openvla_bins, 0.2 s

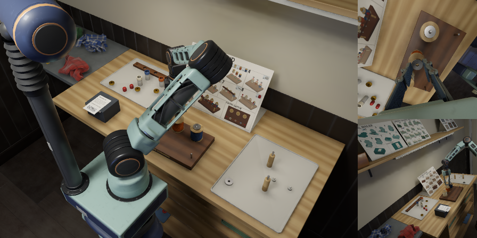R -5 -37 1390, 1 71 71, 7 70 -71, 33. Base. Camera 1103, -1 -71 -71

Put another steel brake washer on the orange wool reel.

128 130 133 128 128 128 50 128 128 128
